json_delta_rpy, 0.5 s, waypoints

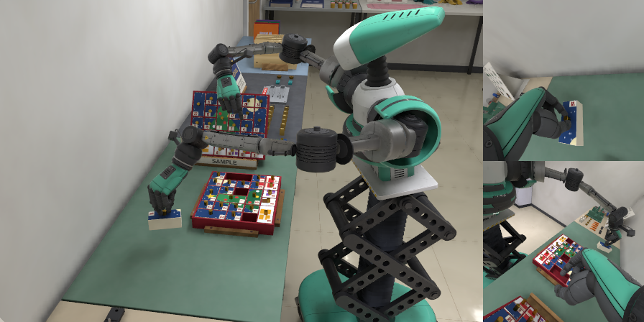R 460 -192 226, -28 1 -96, 2 100 1, 10, tips 15 29 124, 15 64 126, 6 44 74, -9 41 66, -21 39 59. L 709 208 113, 0 0 -100, -86 -51 0, 0, tips 15 -36 125, 16 -59 126, 7 -44 69, -10 -41 61, -22 -40 55. Base. Camera 600 1300 826, -8 -88 -46, -100 10 0

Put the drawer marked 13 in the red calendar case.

{"right": {"position": {"x": 83.7, "y": -126.6, "z": 61.4}, "rotation": {"roll": -0.9, "pitch": -14.8, "yaw": -12.3}, "thumb": {"thumb_x": -0.3, "thumb_y": -0.2, "thumb_z": 0.0}, "index": {"index_x": -0.2, "index_y": -0.2, "index_z": -0.1}, "middle": {"middle_x": -0.1, "middle_y": 0.1, "middle_z": 0.1}, "ring": {"ring_x": 0.0, "ring_y": 0.1, "ring_z": 0.1}, "little": {"little_x": 0.2, "little_y": -0.1, "little_z": -0.1}}, "left": {"position": {"x": -41.4, "y": -51.4, "z": 9.0}, "rotation": {"roll": 0.9, "pitch": 1.3, "yaw": -35.6}, "thumb": {"thumb_x": 0.5, "thumb_y": -7.1, "thumb_z": -1.9}, "index": {"index_x": 1.0, "index_y": 6.9, "index_z": -2.0}, "middle": {"middle_x": -0.1, "middle_y": 0.1, "middle_z": -0.2}, "ring": {"ring_x": -0.1, "ring_y": -0.2, "ring_z": -0.7}, "little": {"little_x": 0.2, "little_y": -0.3, "little_z": -0.7}}, "base": {"forward": 0.0, "left": -0.1, "turn_left": 0.0}}
